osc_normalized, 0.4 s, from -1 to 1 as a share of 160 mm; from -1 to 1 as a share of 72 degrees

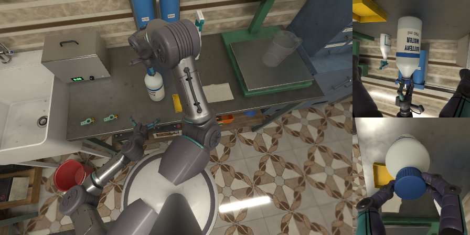R 348 -340 234, 3 -11 -99, 87 -49 8, 27, tips 0 -22 95, 8 16 96, -8 17 96. L 265 -172 150, 42 -80 -42, 89 46 0, 83, tips 0 62 88, 8 -62 89, -8 -62 89. Camera 12 -46 788, 21 -30 -93, -82 -57 0

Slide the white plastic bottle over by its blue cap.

[-0.198, 0.427, -0.008, -0.001, 0.000, -0.354, 0.72, 0.000, 0.000, 0.000, 0.000, 0.000, 0.000, 0.000, 0.000, 0.000, 0.000, 0.000, 0.000, 0.000, 0.000, 0.000, -1.00, 0.000, 0.000, 0.000, 0.000, 0.000, 0.000, 0.000, 0.000, 0.000]
